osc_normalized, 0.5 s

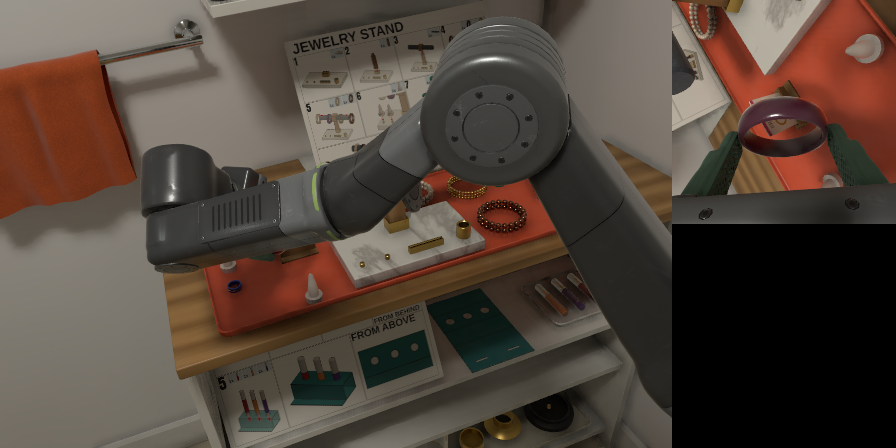R 339 567 106, 65 -19 -74, -73 13 -67, 72. Base. Camera -316 320 569, 81 18 -56, 15 -98 -11

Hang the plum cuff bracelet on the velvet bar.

[0.157, -0.105, 0.166, -0.468, -0.326, -0.070, -0.16, 0.000, 0.000, 0.000]
